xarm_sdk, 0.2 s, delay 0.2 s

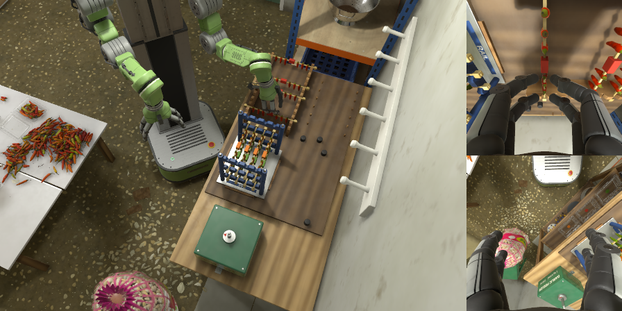R 441 -127 255, 0 0 -100, 0 100 0, 126, tips 18 -74 147, 18 74 147, -18 74 147, -18 -74 147. L 440 347 123, 23 23 -95, -70 71 0, 16, tips 18 16 147, 18 -16 147, -18 -16 146, -18 16 147. Base. Camera 1180 -143 1373, -42 17 -89, 38 92 -1
right.set_servo_cartesian([440.7, -127.2, 255.2, -179.9, -0.1, -180.0])
right.set_gripper_position(850)
right.move_thumb(18.4, -73.8, 146.7)
right.move_index(18.4, 73.6, 146.7)
right.move_middle(-18.4, 73.6, 146.7)
right.move_ring(-18.4, -73.7, 146.7)
left.set_servo_cartesian([440.2, 347.1, 123.3, 179.8, 19.0, -135.5])
left.set_gripper_position(109)
left.move_thumb(18.3, 15.7, 146.6)
left.move_index(18.4, -16.4, 146.8)
left.move_middle(-18.4, -15.6, 146.0)
left.move_ring(-18.4, 16.4, 147.0)
base.move(0.0, 0.0, 0.0)

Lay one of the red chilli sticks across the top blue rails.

right.set_servo_cartesian([440.7, -127.1, 255.2, -179.9, 0.0, -180.0])
left.set_servo_cartesian([439.6, 347.5, 119.9, 179.7, 19.4, -134.3])
left.set_gripper_position(107)
left.move_index(18.4, -16.5, 146.7)
left.move_middle(-18.4, -15.4, 145.9)
left.move_ring(-18.4, 16.3, 147.0)
base.move(0.0, -0.2, 0.0)
